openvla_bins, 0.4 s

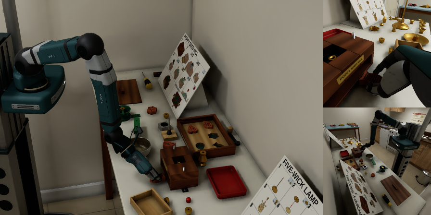R -18 267 1926, 56 58 59, 36 48 -80, 12, tips 15 27 124, 16 65 125, 7 43 70. Base. Camera 1245, -1 -86 -51

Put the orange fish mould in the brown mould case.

116 119 134 128 125 127 0 128 128 128 128 128 128 128 128 125 128 128 128
